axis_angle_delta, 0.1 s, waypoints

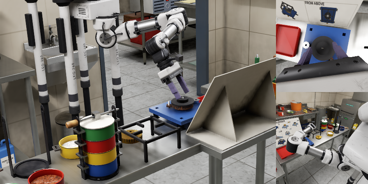R 798 -130 111, 51 11 -86, 21 -98 0, 69. Camera 1888 -1534 760, -65 68 -34, 74 67 -5

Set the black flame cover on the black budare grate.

position: 0.0 0.0 -1.6; rotation: -0.29 0.57 0.76 0.9
